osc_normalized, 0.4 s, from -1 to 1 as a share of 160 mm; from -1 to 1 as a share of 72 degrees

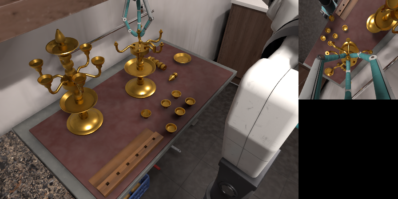R 580 -189 352, -3 0 -100, 98 21 -3, 8, tips 0 -12 198, 9 6 198, -7 4 197. Base. Camera -21 363 791, 50 -51 -70, -71 -70 1

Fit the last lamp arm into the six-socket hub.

[0.610, -0.058, -0.089, 0.000, 0.004, 0.011, 0.83, 0.000, 0.000, 0.000, 0.000, 0.000, 0.000, 0.000, 0.000, 0.000, 0.000, 0.000, 0.000]
